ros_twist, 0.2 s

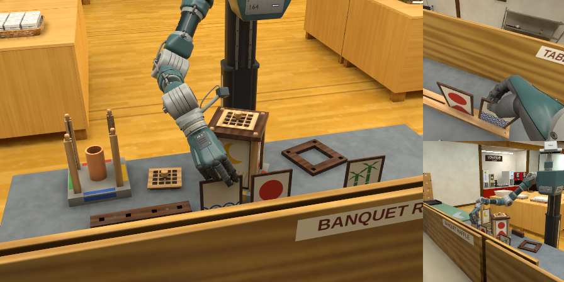R 689 -259 176, 8 43 -90, 100 -1 9, 0, tips 15 40 125, 24 55 126, 6 55 125, -10 40 60, -21 40 54. Base. Camera 1522 -504 800, -83 20 -51, 23 97 0

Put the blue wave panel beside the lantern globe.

twist: {linear: {x: -0.003, y: -0.003, z: 0.074}, angular: {x: 0.00, y: 0.00, z: 0.00}}
gripper: {position: 0.000}
thumb: {thumb_x: 0.000, thumb_y: 0.000, thumb_z: 0.000}
index: {index_x: 0.000, index_y: 0.000, index_z: 0.000}
middle: {middle_x: 0.000, middle_y: 0.000, middle_z: 0.000}
ring: {ring_x: 0.000, ring_y: 0.002, ring_z: -0.006}
little: {little_x: -0.001, little_y: 0.000, little_z: -0.006}
cmd_vel: {linear: {x: 0.000, y: 0.000}, angular: {z: 0.00}}
